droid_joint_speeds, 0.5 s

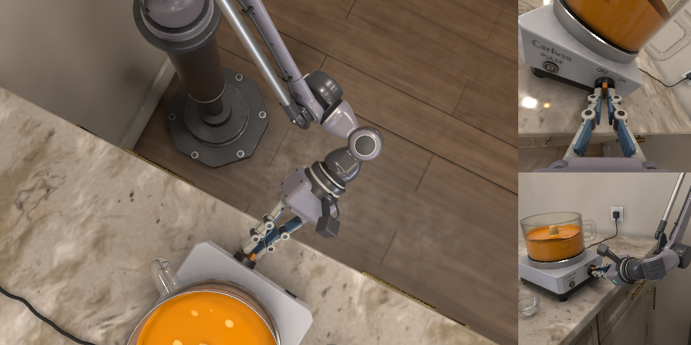R joints -29 32 145 -68 93 59, 468 8 66, 39 -84 -38, -68 -54 50, 8. Camera 450 19 848, -12 4 -99, 30 95 0

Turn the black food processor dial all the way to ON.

[0.03, -0.21, 0.05, 0.11, -0.32, 0.60, 0.95]
